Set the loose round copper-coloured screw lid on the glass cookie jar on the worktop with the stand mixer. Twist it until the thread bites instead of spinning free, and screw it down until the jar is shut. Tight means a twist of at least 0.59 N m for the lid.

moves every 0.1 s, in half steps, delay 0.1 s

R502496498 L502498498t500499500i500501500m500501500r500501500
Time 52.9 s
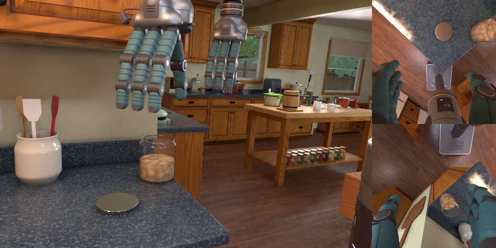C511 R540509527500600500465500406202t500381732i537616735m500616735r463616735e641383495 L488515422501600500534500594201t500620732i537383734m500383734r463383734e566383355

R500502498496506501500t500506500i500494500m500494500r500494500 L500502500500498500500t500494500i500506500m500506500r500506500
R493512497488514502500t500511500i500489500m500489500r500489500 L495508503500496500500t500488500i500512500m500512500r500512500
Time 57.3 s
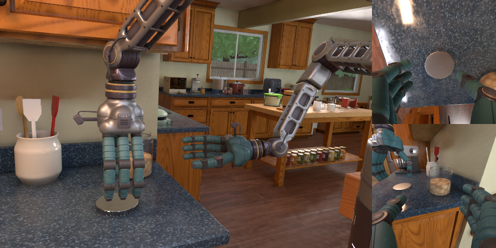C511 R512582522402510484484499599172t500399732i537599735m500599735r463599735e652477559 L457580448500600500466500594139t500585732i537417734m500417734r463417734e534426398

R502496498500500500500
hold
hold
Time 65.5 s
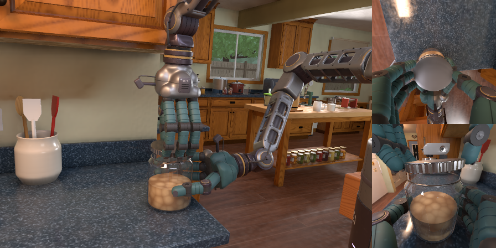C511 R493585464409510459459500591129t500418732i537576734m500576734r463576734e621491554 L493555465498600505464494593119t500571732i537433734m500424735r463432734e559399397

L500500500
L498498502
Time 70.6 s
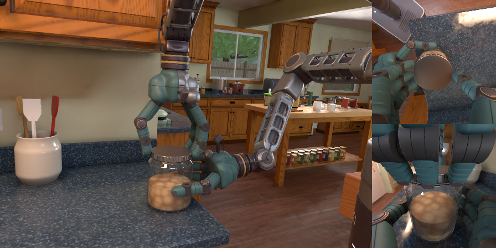C511 R493585464409510461460500592129t500418732i537575734m500575734r463575734e621492554 L493559465500600500404500471122t500573732i537430735m500422734r463433734e520430364

L502462498t500511500i500491500m500492500r500487500
L503432495t500514500i500486500m500487500r500480500
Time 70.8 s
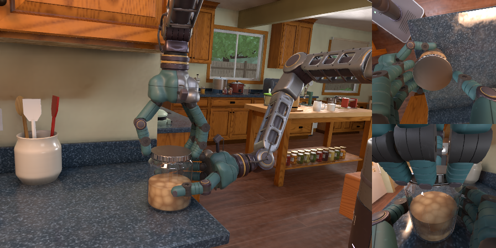C511 R493585464409510460460500592129t500418732i537575734m500575734r463575734e621492554 L493558464500600500404500472124t500574732i537429735m500421734r463431734e520429364

L506408480m500491500r500485500
R498500502 L512404459m500497500r500493500
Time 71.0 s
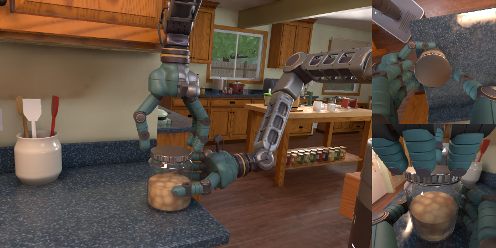C511 R493585464409510460459500591129t500418732i537575734m500575734r463575734e621491554 L493552464500600501404500472138t500581732i537422735m500415735r463421735e522426362

R486500521500502500500 L517418431m500502500
R470500545500506500500 L521438410m500504500e528458425
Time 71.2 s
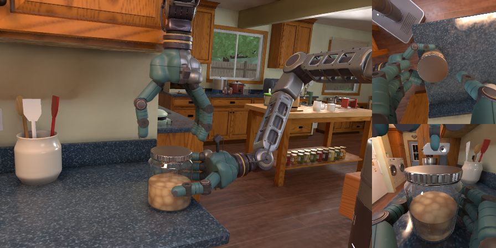C511 R493585464409510459459500591129t500418732i537575734m500575734r463575734e621491554 L494542461499600501404499472147t500586732i537416735m500411735r463414735e526420358

R457500568500508500500 L523454402r500501500e527464421
R451500579502510498500 L521460410
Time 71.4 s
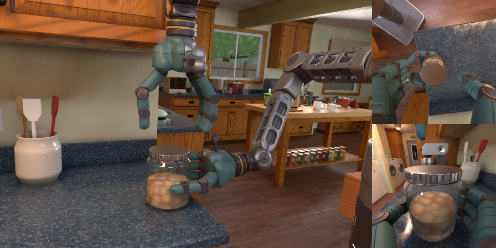C511 R491585468409510461461500592129t500417732i537574735m500574734r463574734e621491554 L496535452498600501404499472146t500587732i537415735m500412735r463414735e530414349

R450498586502512498500 L516468429
R450498584500512500500 L512476449
